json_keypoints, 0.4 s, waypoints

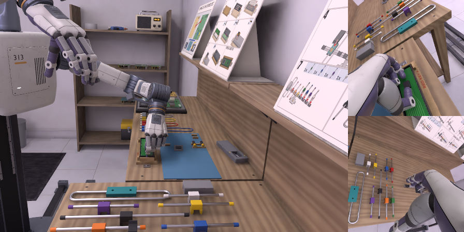R 542 -265 1115, 0 0 -100, 100 0 0, 96, tips 15 -12 123, 21 106 124, 4 106 125, -13 107 122, -28 104 102. L 543 90 800, -12 -7 -99, -48 88 0, 11, tips 18 -29 106, 17 -66 108, 7 -44 74, -9 -41 66, -21 -39 59. Base. Camera 960 -731 1210, -35 89 -28, 92 38 5
{"right": {"points": [542.3, -265.5, 1234.6, 484.3, -265.5, 1114.6, 600.3, -265.5, 1114.6], "thumb": [14.9, -12.0, 123.1], "index": [21.1, 105.6, 124.2], "middle": [3.9, 106.3, 125.3], "ring": [-12.5, 106.7, 121.6], "little": [-28.1, 104.4, 102.2]}, "left": {"points": [557.8, 98.4, 918.5, 535.5, 103.8, 799.7, 550.3, 76.7, 799.7], "thumb": [17.8, -28.7, 106.1], "index": [17.4, -65.7, 107.6], "middle": [6.6, -43.5, 74.0], "ring": [-9.4, -40.7, 65.5], "little": [-20.9, -39.3, 59.4]}, "base": [0.0, 0.0, 0.000]}

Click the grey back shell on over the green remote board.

{"left": {"points": [556.8, 100.0, 945.5, 534.5, 105.4, 826.7, 549.4, 78.3, 826.8], "thumb": [17.7, -28.7, 106.1], "index": [17.2, -65.5, 107.5], "middle": [6.6, -43.6, 74.2], "ring": [-9.5, -40.7, 65.6], "little": [-21.6, -39.2, 58.8]}}
